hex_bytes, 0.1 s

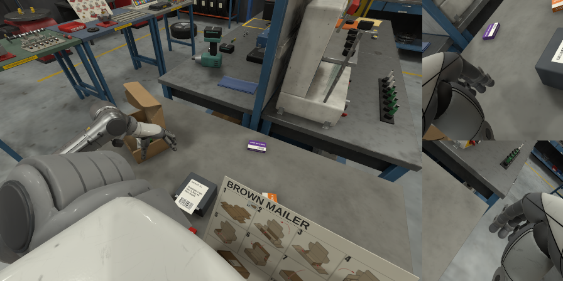R 583 395 19, 0 100 0, 43 0 90, 79, tips 11 3 134, 25 98 135, 6 99 135, -11 100 131. L -200 556 458, 3 100 -4, -89 0 -46, 102, tips 9 8 134, 25 -110 136, 6 -110 136, -11 -110 131. Base. Head 48 47. Camera 700, 0 73 68, 100 0 0

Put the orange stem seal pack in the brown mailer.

8008008008008008003D28008008008008008008008008008008008008516ED8097E0827882049800800800800800800800800800800800800800800800800800
